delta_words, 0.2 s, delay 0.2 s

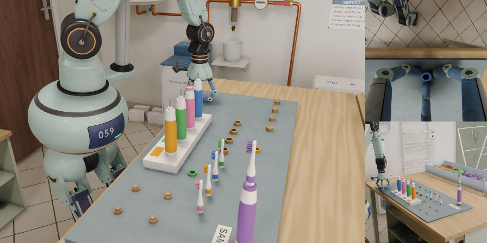R 60 475 1167, 0 100 0, 76 0 65, 29, tips 0 -21 133, 20 12 133, -20 11 133. Base. Camera 486, 0 43 90, 100 0 0

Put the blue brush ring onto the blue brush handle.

R down 3 close 12t500504500i494496500m506496500
